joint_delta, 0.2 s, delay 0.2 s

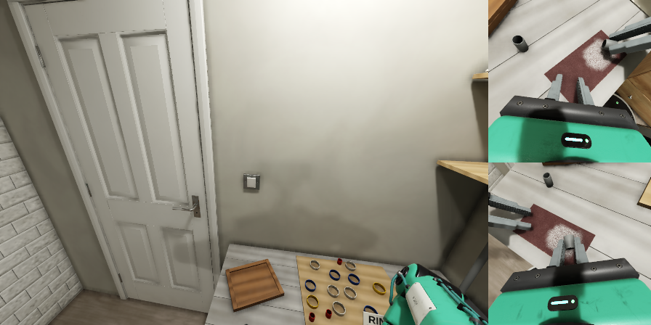R joints 41 57 -124 122 -35 -72 117, 304 -264 788, 70 6 -71, 9 -100 0, 20. L joints 58 11 -118 92 23 -22 38, 380 -156 776, 7 -69 -72, -100 -10 0, 30. Torso joints 773. Base. Camera 137 -40 1604, 85 -38 -35, -41 -91 0

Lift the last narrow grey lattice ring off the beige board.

R493493504485498505506480 L499495493488505496500500 B500500500
